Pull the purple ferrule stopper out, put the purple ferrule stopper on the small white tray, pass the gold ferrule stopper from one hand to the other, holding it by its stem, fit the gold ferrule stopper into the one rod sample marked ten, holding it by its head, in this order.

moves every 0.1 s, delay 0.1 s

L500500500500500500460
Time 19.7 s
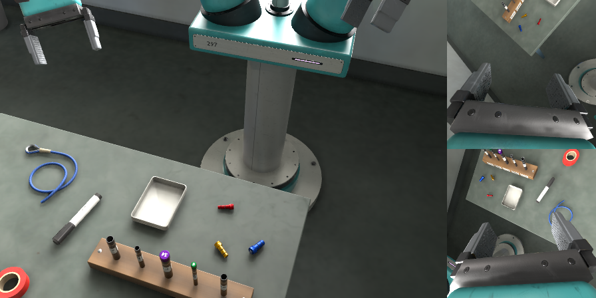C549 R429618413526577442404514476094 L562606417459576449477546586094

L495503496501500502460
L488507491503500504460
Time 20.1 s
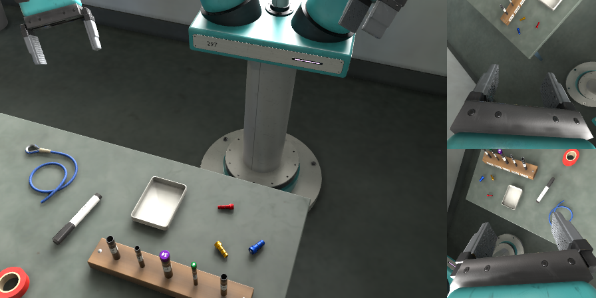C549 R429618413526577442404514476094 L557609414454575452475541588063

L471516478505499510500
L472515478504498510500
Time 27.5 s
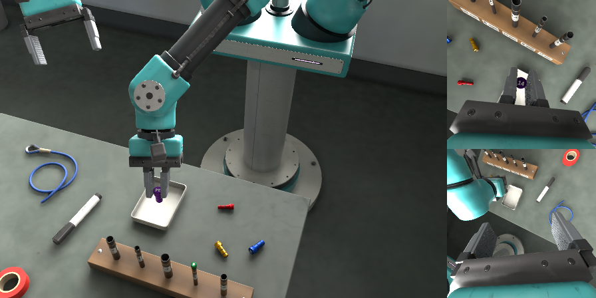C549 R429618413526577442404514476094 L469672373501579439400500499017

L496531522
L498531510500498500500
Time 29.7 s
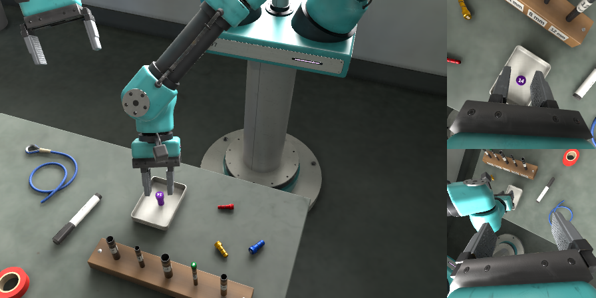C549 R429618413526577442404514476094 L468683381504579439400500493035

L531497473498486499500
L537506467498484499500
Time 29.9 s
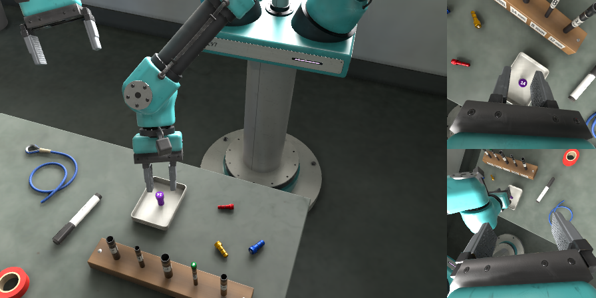C549 R429618413526577442404514476094 L471679379508579439401500488035

L539508466498483499500
L538509467498483499500
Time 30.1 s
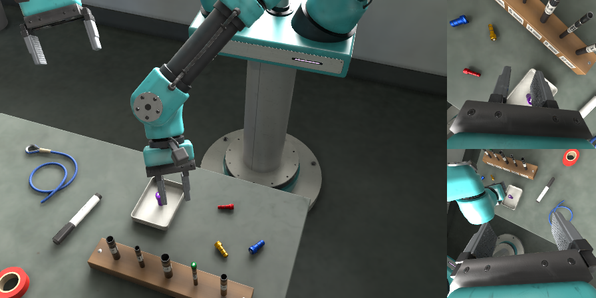C549 R429618413526577442404514476094 L479680372516578439403501476035

L537509468497483499500
L534507471497484500500
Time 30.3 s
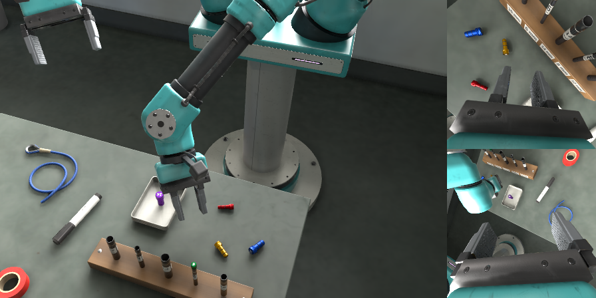C549 R429618413526577442404514476094 L490683363526576441408501461035

L529507475498487500500
L523505480498490499500
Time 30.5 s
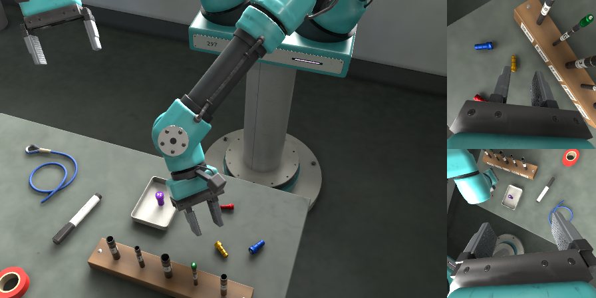C549 R429618413526577442404514476094 L495684358531575442412500453035

L515503486499493499500
L508501494499496500500
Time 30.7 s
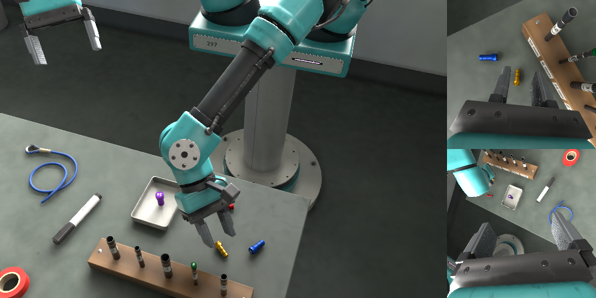C549 R429618413526577442404514476094 L501685354536575444416500446035

hold
L500500500500500500500
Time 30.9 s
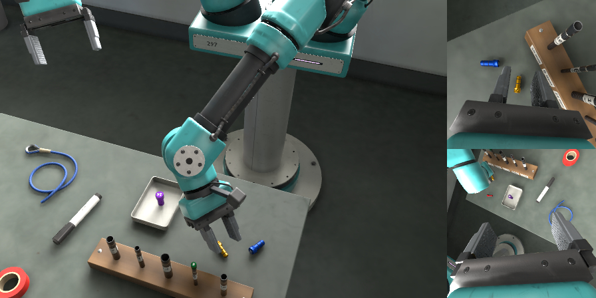C549 R429618413526577442404514476094 L503685352538574445418500443035

hold
hold
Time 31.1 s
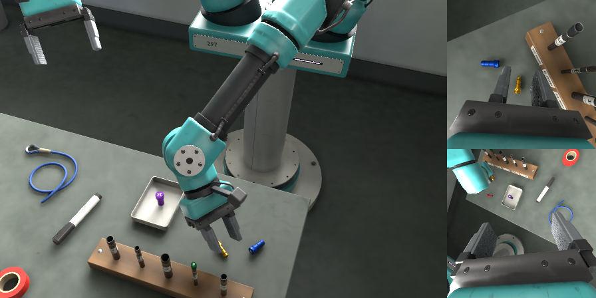C549 R429618413526577442404514476094 L503685352538574445418500443035

L501508498500500500492
L502515497
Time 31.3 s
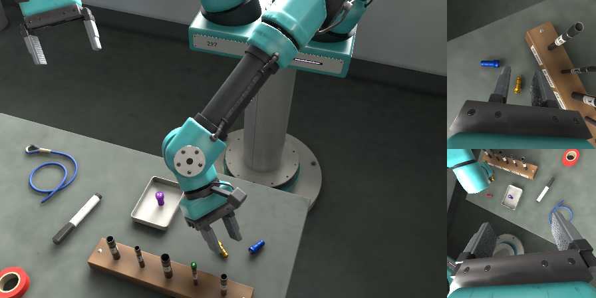C549 R429618413526577442404514476094 L503685352538574445418500443035

L503517496
L502515496
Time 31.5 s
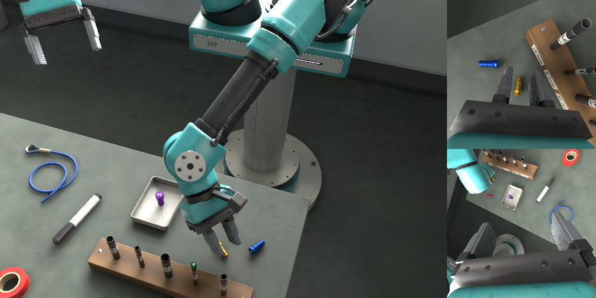C549 R429618413526577442404514476094 L503689351538574445418500443027

L501513498
L500508500
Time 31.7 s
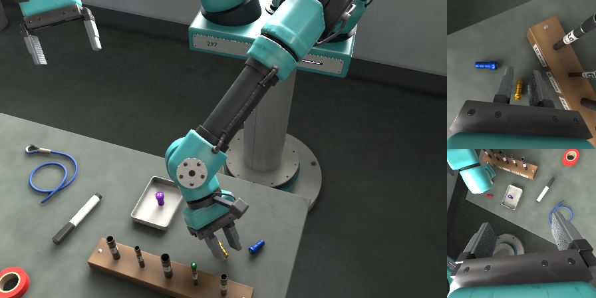C549 R429618413526577442404514476094 L504692351538574445418500443027

L500504500
hold
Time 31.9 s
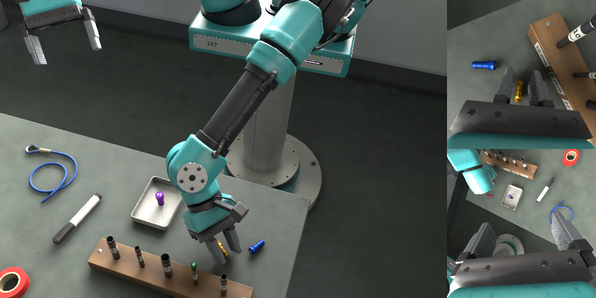C549 R429618413526577442404514476094 L504694351538574445418500443027

hold
L500500500500500500472
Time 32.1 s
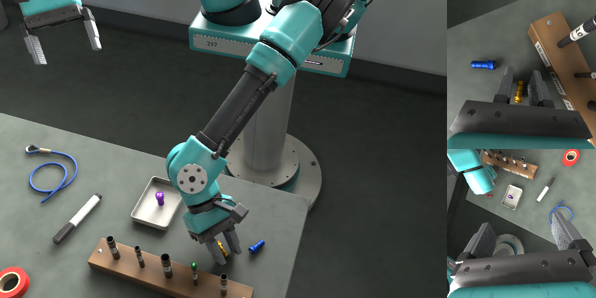C549 R429618413526577442404514476094 L504695350538574445418500443027

hold
hold
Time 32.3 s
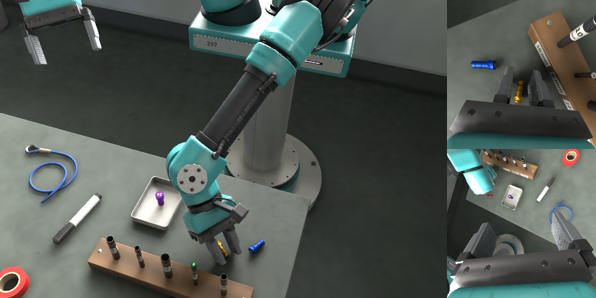C549 R429618413526577442404514476094 L504695350538574445418500443020

hold
hold
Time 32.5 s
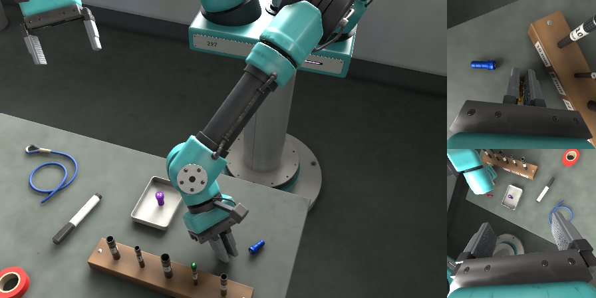C549 R429618413526577442404514476094 L504695350538574445418500443009

hold
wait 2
R505503496497497500460 L500493500
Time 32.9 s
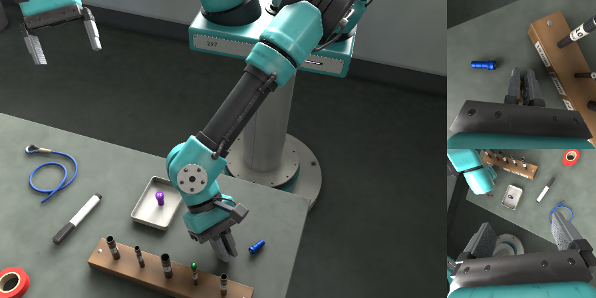C549 R429618413526577442404514476094 L504695350538574445418500443009

R510506492494494499460 L500486500
R515509488492491499460 L500480501500499502500
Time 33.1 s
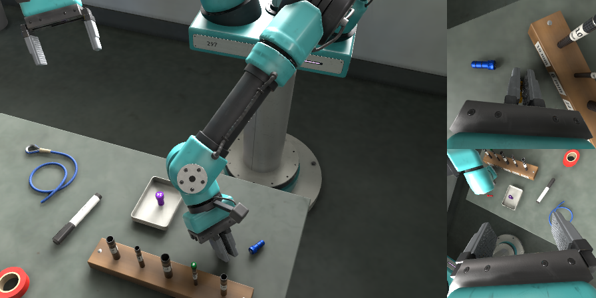C549 R430619412527576441405514474090 L504694350538574445418500443009

R519510485490489499460 L501478502501498504500
R522512483488487499460 L502478504502496507500
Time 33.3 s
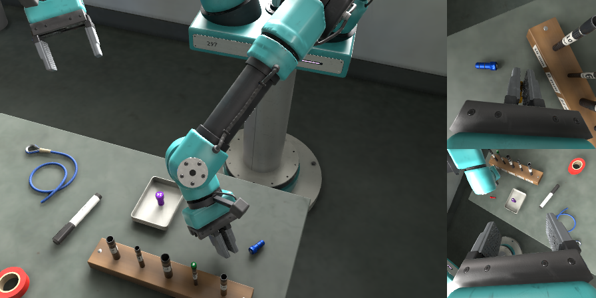C549 R433621410531572439406513467072 L504689351538575445418499442009

R523513482486486498500 L502479505502495509500
R524513483486486498500 L502482506502495511500
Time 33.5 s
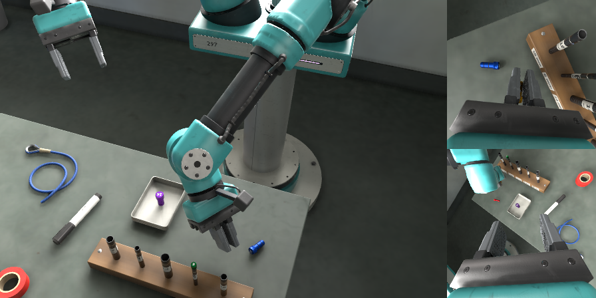C549 R439624405540565435411509455049 L504683352535578448421495439009

R524513483486486498500 L503484506502494512500
R524513483486486498500 L503485506502494512500
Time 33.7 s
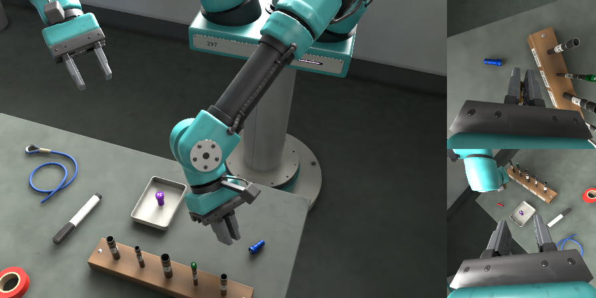C549 R443626402545560434415506447036 L504680353531580449423490437009

R524514482486486498500 L502485506503494512500
R524513483487486498500 L503485506503494512500
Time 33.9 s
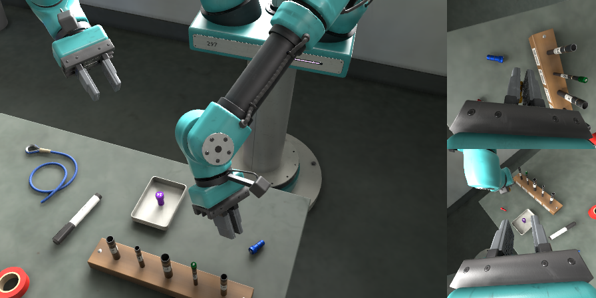C549 R448629399553552433421501439032 L505677354526583451427484433009

R524513483487485498500 L503485506502494513500
R524513484486485499500 L503484507502494513500
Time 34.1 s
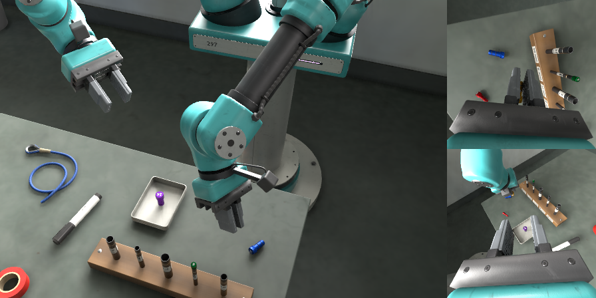C549 R455632394562544435430494429032 L506673356519587455433478429009

R524514484486486499500 L502484507503494512500
R524513484487486498500 L502484506503494512500
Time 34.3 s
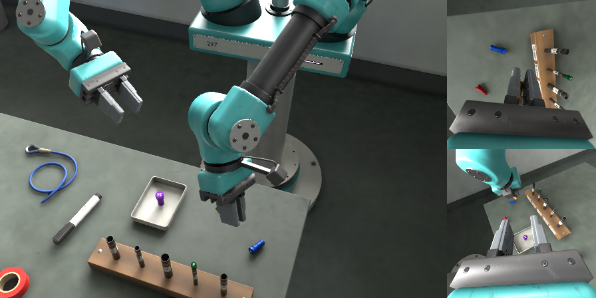C549 R459635391568538437436489424032 L506670357514589456438474426009

R523513484487486498500 L503485506502494512500
R524513484487486498500 L503485505502495512500
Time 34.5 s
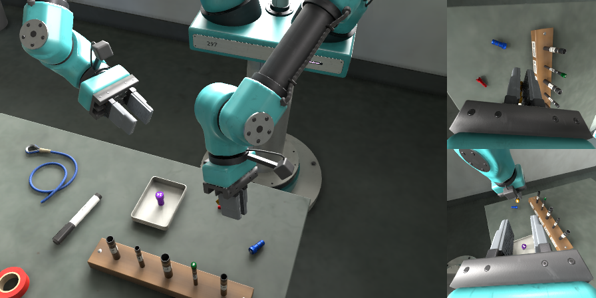C549 R465638387576530443446480418032 L506666359507591459445469422009

R525514484487487498500 L502485506502495512500
R531515481487487498500 L502485506502494512500
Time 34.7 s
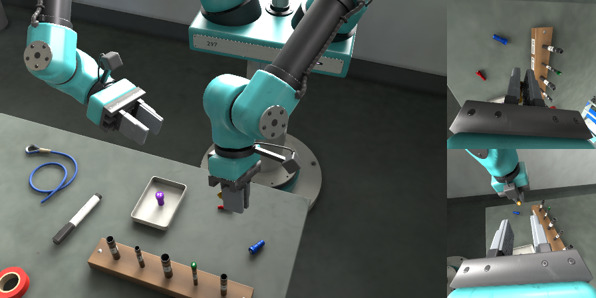C549 R469640384581525447453474416032 L507664360502591459450466421009

R536515479488488499500 L502485506502495512500
R539513479492491499500 L502488504502496510500
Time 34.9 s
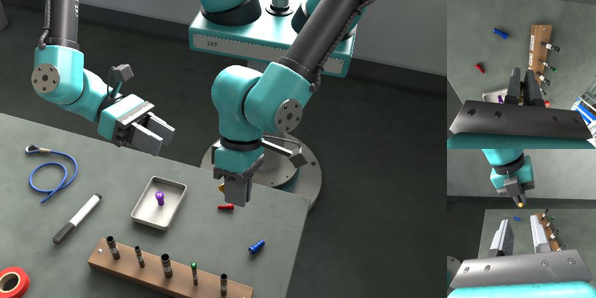C549 R478644379587518455463465414032 L507660361494592461458462417009

R538509482496495499500 L502489503502496508500
R531506486498499500500 L501492503502497506500
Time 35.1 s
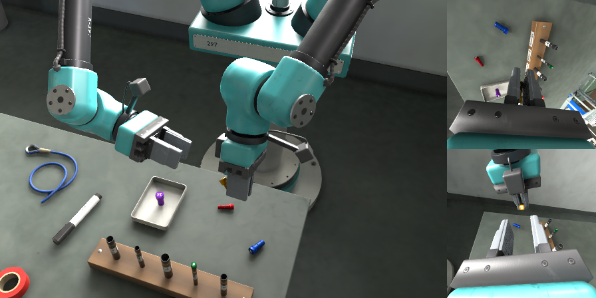C549 R484646376590516459467461414032 L508657362490592461462461416009

R521504490 L501494503501498505500
R511502495500500500500
